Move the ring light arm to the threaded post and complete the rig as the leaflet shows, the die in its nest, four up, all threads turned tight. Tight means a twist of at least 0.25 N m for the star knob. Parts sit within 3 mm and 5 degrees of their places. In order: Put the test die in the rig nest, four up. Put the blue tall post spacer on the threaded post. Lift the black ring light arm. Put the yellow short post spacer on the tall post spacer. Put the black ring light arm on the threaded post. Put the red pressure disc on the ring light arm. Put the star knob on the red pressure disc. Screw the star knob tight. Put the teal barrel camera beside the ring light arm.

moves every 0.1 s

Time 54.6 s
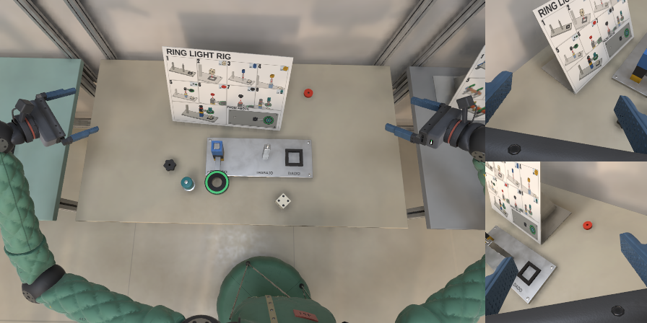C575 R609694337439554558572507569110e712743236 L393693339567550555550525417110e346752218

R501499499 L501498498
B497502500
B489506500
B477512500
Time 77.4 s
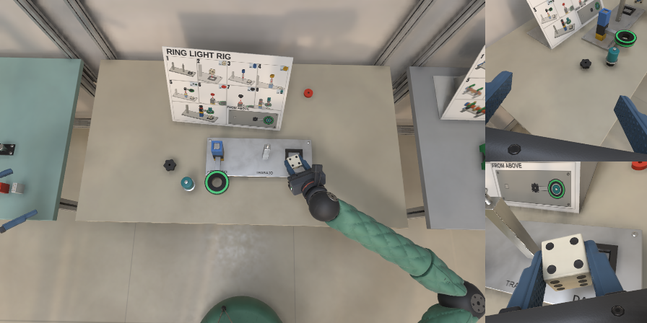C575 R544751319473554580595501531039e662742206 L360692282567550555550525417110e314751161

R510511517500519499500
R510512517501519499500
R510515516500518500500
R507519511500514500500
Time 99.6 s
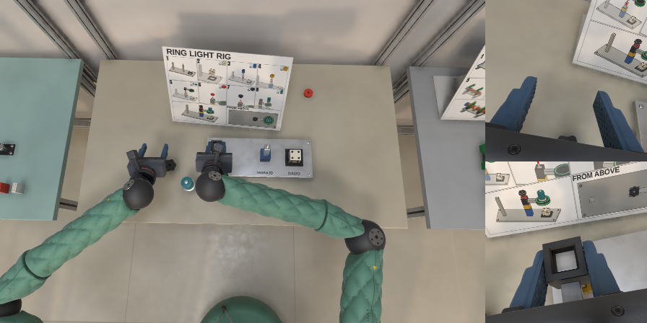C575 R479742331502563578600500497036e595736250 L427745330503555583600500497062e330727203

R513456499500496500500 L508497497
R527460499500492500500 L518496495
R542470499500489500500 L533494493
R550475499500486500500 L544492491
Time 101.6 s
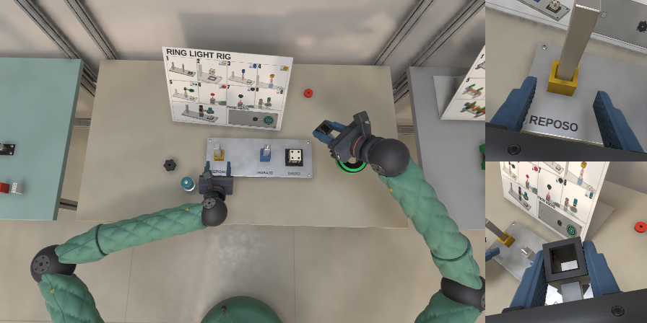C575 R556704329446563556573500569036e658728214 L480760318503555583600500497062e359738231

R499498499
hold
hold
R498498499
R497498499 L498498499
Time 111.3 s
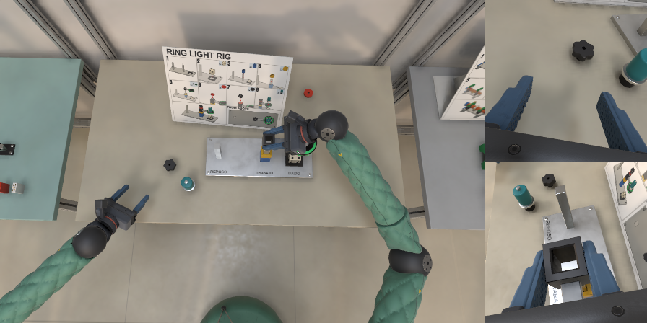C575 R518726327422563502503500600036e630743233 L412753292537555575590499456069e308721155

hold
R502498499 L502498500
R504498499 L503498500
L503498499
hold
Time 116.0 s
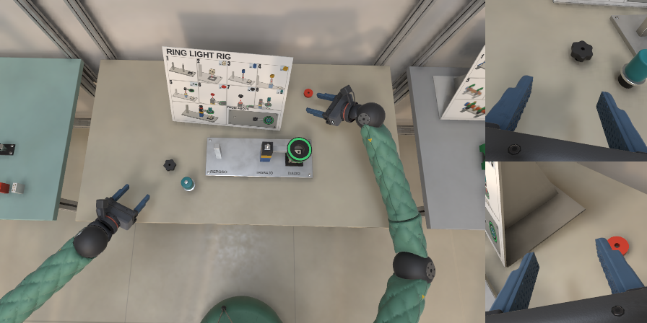C575 R566754375434555551561500579062e636751227 L413753292537555575590500456069e308721156

R528529536502515502500
R522525528501512501500
R516518518501508501500
R508509509 L501498499
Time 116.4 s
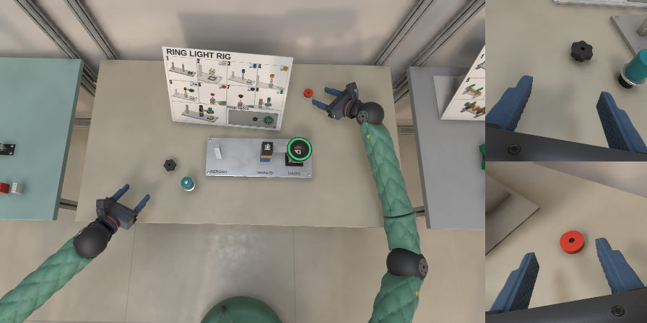C575 R575764385441553560572501570062e632753229 L413753292537555575590499456069e308721156

R503503502501502500500
hold
hold
R494505505
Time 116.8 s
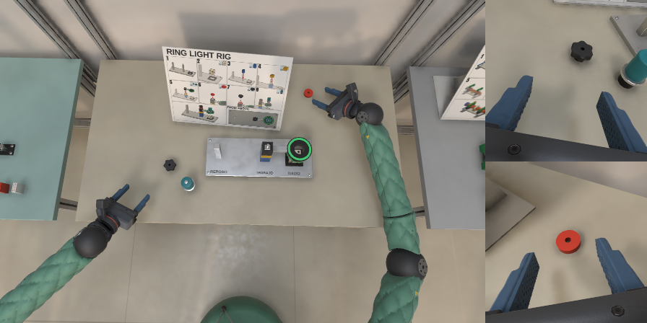C575 R575764386441553561572500569062e632754229 L413753292537555575590500456069e308721156

R489513511
R484517515
R486516515
R487513513
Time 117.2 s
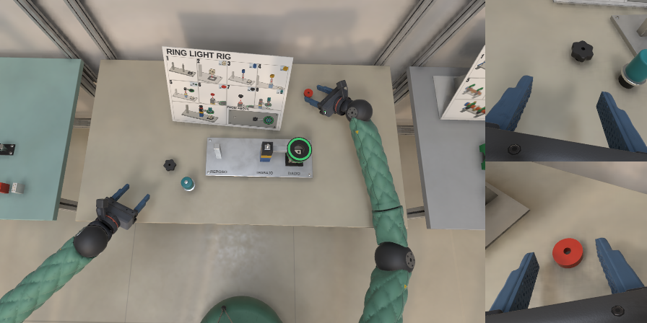C575 R568771393441553561572500569062e624755234 L413753292537555575590499456069e308721156

R489510511
R495504506
R498500501
hold
R501498498500500500460
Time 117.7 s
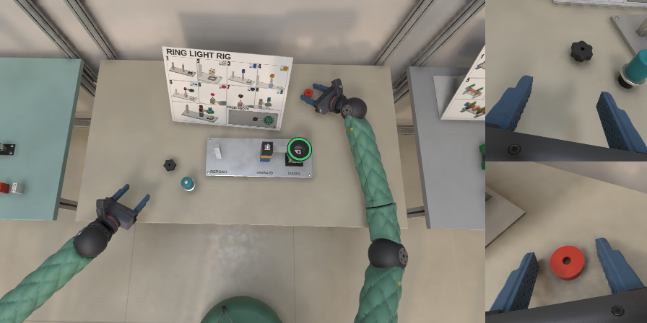C575 R566774395441553561572500569062e619755236 L413753292537555575590500456069e308721156

R501499498500500500460
R501498499500500500460
hold
R501498499500500500461
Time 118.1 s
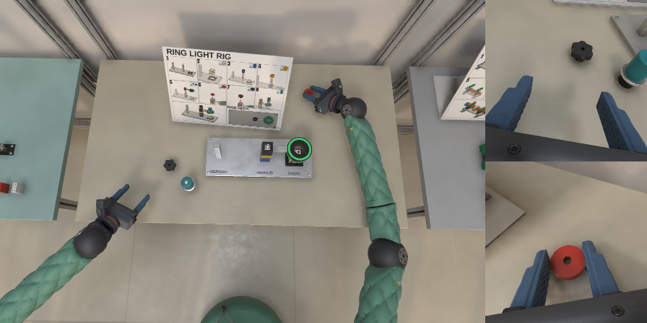C575 R566774395441553561572500569035e619755237 L413753292537555575590499456069e308721156

hold
R501497498
R500488497
R498478494
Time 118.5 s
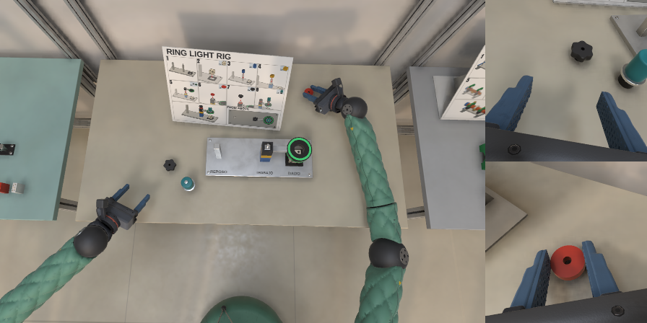C575 R566771395441554561572500569035e619754236 L413753292537555575590499456069e308721156

R493469487
R487464479500498501500
R482462472500497501500
R479462466500496500500
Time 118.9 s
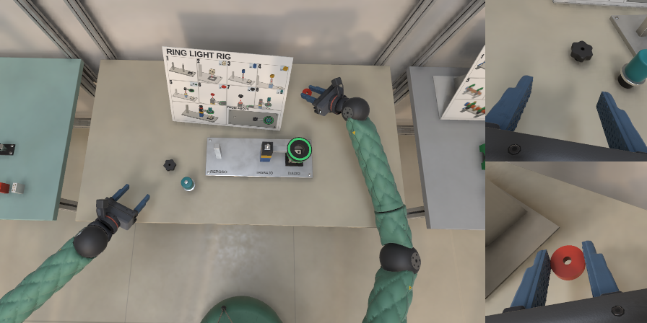C575 R560757386440553560571500571035e626751234 L413753292537555575590499456069e308721156

R477465463500496500500
R476467462500496501500
R475468461500496501500
R474470461500496500500
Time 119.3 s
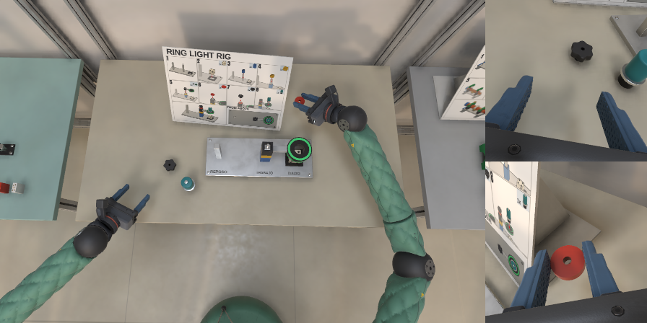C575 R549744370437553557567500574035e635749229 L413753292537555575590499456069e308721156

R474472459500496500500
R473475459500496500500
R472478457500496501500
R471481455500495501500
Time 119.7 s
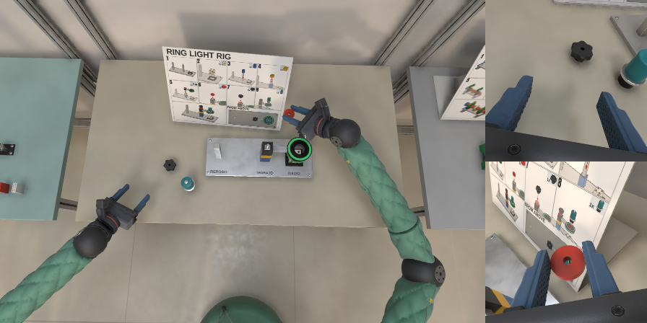C575 R537735353434553554563500577035e641746225 L413753292537555575590499456069e308721156

R472484455499495500500
R472485456499495500500
R471485456500496500500
R474488459500496500500
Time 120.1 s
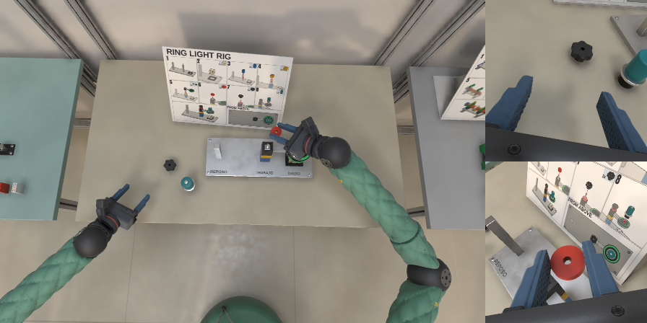C575 R525729335432553550559500581035e644745223 L413753292537555575590499456069e308721156

R480495468500497500500
R487502477500497501500
R494503488
hold
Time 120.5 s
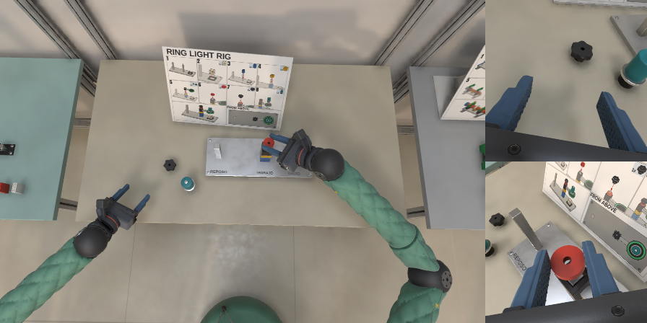C575 R520730328430553548556500583035e645747222 L413753292537555575590499456069e308721156

hold
hold
R501501499
R501504500500500499500
R501508500e498502501
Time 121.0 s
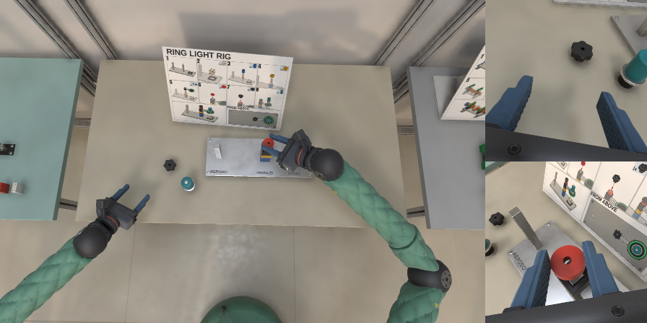C575 R520731328430553547556500583035e645747222 L413753292537555575590499456069e308721156

R501509499
R501507498
hold
hold
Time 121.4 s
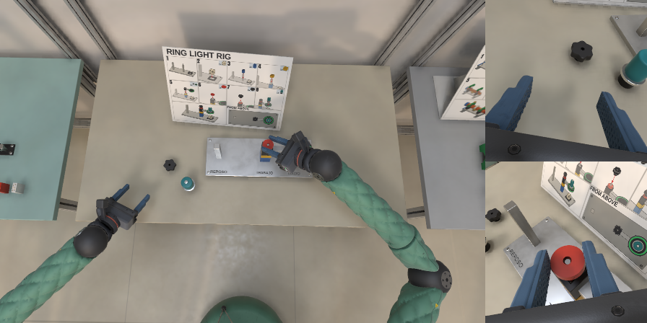C575 R520734328430554547556500583035e646748221 L413753292537555575590500456069e308721156

hold
R501502499
R501506499
R501509499
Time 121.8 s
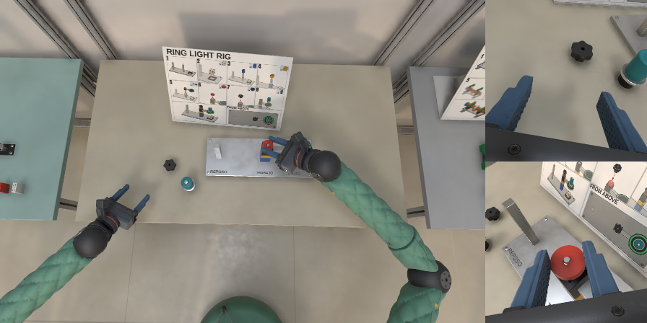C575 R520736328430554547556500583035e646748221 L413753292537555575590499456069e308721156

R501508499500500500527
R501505499
hold
hold
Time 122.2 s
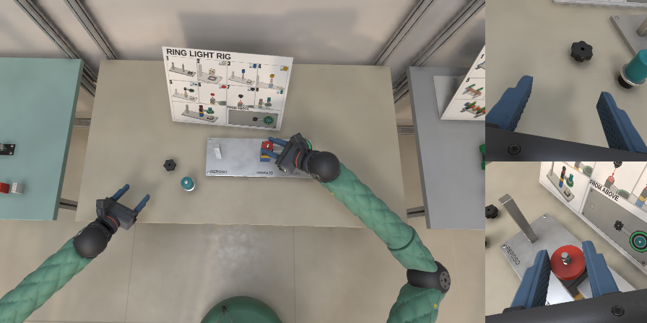C575 R520738328430554547556500583036e646749220 L413753292537555575590500456069e308721156

hold
hold
hold
hold
R508493494
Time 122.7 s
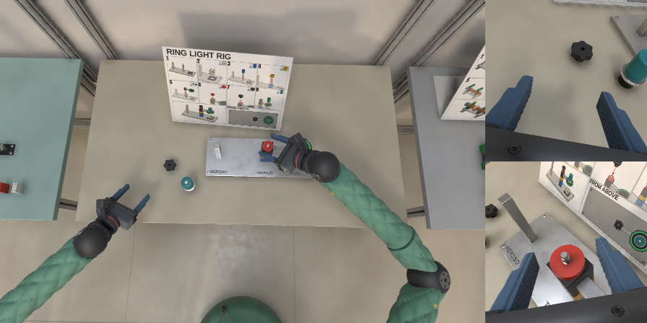C575 R520738328430554547556500583062e646750220 L413753292537555575590499456069e308721156

R516486488500500500506
R519478481499498499500
R514475478497495496500
R492480483496490493500
